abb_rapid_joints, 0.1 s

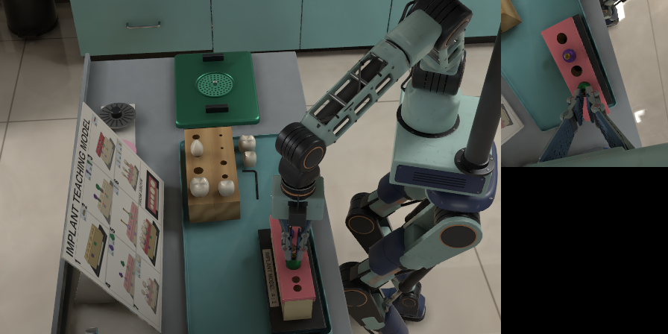R joints -85 35 -31 86 19 65 130, 272 489 138, 0 1 -100, -99 -17 0, 8. Torso joints 331. Camera 155 1427 1318, 15 -69 -71, -98 -21 0
MoveAbsJ [-84.6,34.5,-30.8,85.7,18.8,64.7,130.4], vmax, fine, tool0;
g_MoveTo 7.7;
Set_torso [331.5];

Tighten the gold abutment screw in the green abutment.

MoveAbsJ [-84.6,34.6,-30.9,85.6,18.9,64.7,130.8], vmax, fine, tool0;
g_MoveTo 41.9;
